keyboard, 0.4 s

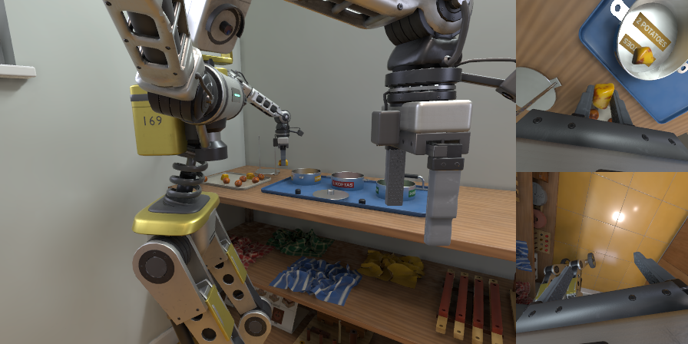R 171 120 327, 0 100 0, -10 0 -100, 110. L 109 247 1392, 0 100 0, -5 0 -100, 30. Base. Camera 332, -1 20 98, 100 4 0

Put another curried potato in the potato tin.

L> d82 r9 s50 q14 x1
